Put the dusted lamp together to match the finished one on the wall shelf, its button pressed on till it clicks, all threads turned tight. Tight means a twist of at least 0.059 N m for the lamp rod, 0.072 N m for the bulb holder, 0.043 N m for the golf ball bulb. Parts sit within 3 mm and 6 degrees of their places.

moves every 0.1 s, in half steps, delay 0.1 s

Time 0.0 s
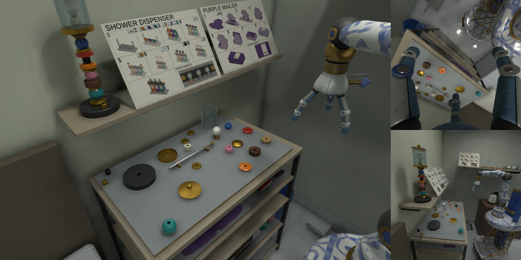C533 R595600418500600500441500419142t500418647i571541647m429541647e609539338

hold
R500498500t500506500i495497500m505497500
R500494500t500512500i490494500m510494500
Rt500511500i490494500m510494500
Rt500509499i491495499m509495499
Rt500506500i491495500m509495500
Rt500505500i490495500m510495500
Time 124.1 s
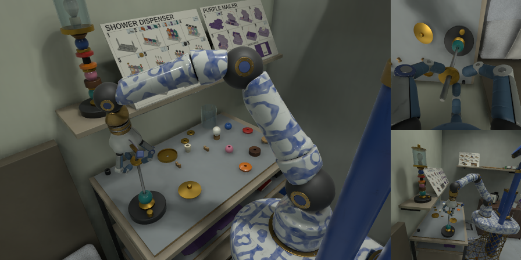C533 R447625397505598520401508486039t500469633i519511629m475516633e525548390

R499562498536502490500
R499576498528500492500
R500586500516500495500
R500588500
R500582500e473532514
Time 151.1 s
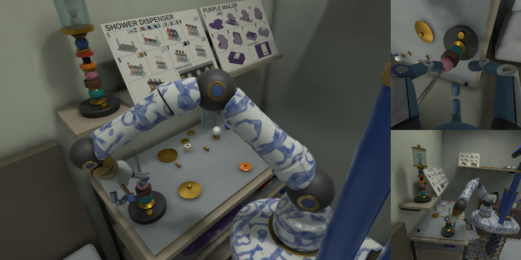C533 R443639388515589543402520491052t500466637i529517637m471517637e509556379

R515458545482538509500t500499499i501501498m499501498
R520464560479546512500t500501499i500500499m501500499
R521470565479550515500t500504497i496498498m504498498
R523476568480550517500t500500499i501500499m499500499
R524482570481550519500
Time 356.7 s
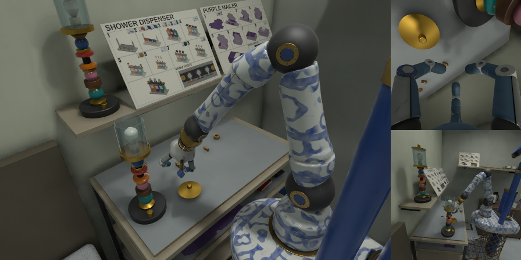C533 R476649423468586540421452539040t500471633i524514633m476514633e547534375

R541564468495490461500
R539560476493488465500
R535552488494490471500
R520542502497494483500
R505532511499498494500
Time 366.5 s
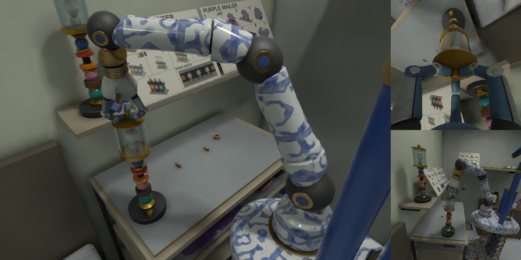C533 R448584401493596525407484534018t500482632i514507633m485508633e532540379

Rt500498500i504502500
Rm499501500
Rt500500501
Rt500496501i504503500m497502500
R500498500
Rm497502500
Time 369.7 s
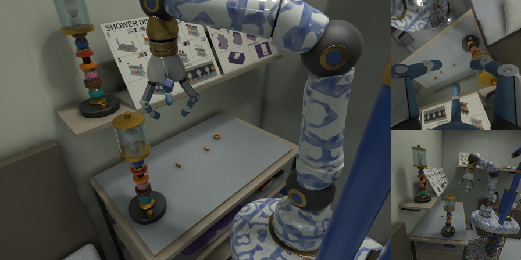C533 R481572387498600508407495536060t500462640i533519639m467519640e558531360

done
